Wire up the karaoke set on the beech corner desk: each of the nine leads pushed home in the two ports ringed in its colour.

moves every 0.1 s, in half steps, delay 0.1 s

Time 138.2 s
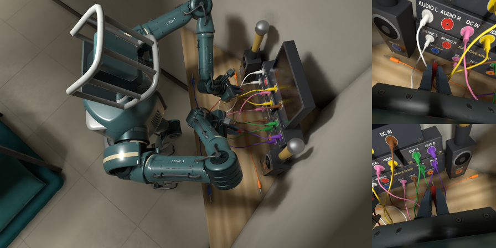C570 R542749331576565501502499400011e518666276 L552767386573565523530501405011e503687433

R510484515502484500500 L563532499500522500500
R505492509500492500500 L552528500498518500500
R502498504 L538520500498514500500
L524514501500508500500e497520508
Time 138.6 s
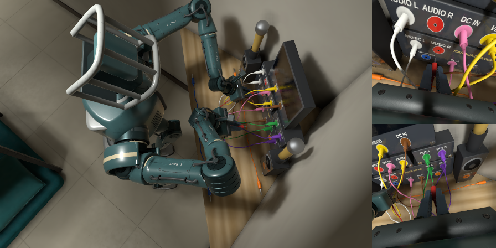C570 R543746334575565509513499401011e516664272 L564773386575565512516500401011e502695437

L510506499500504500500e497516506
hold
hold
L500500500
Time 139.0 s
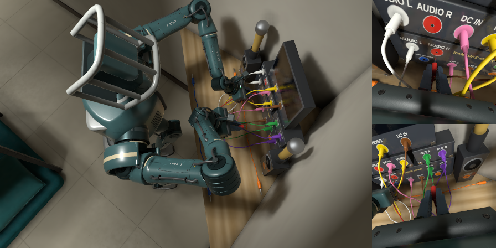C570 R544746334575565509512499401011e516664272 L567774386576565510513500401011e502697438

L502500502
L506500501
L510498501
L510496499
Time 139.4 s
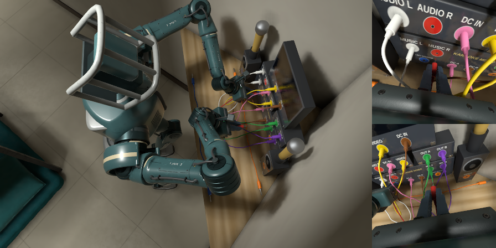C570 R544746334575565509512499401011e516664272 L567774386576565510513500401011e502697438

L510496499
L512498499
L512500501
L510500501
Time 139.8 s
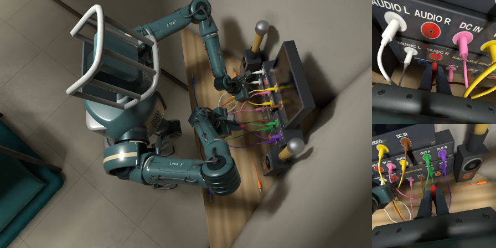C570 R544746334575565509512499401011e516664272 L570774386575565510513500401011e502697438

L510500501
L510500501
L510500501
L514500502
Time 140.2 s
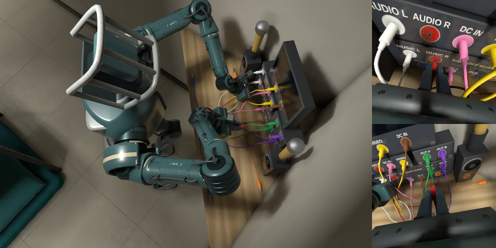C570 R543746334575565509512499401011e516664272 L571774386575565510513500401011e502697437

L516500502
L518500502
L518500504
L522500505
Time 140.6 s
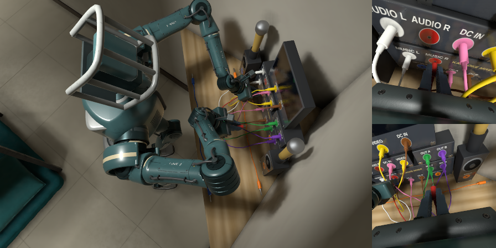C570 R543746334576565509512499401011e516664272 L573774386575565510513500401011e503697437

L524500505
L527500507
L527500507
L523498507
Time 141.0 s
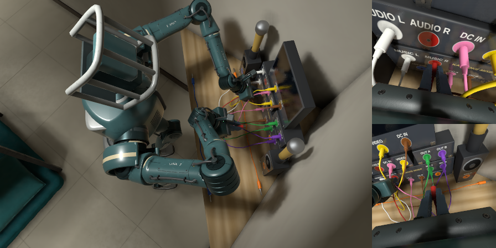C570 R543746334576565509512499401011e516664272 L574774387574566510513500401011e503697437

hold
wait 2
L512498503
L504500502501500494513
L502500502
